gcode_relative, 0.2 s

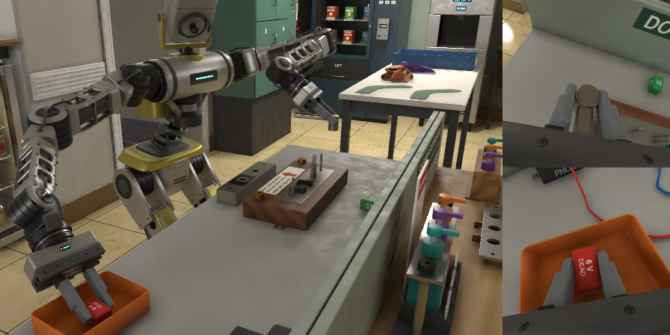R 509 -691 29, 80 -4 -60, -5 -100 0, 29. L 475 139 166, 75 24 -61, 30 -95 0, 27. Base. Camera 1082 -1039 493, -57 75 -34, 79 61 0

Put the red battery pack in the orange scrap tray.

T1 G91 G1 X-0.1 Y0.0 Z0.0 A0.0 B0.0 C0.0 S44.3
T2 G91 G1 X0.0 Y0.0 Z0.0 A0.0 B0.0 C0.0 S0.3
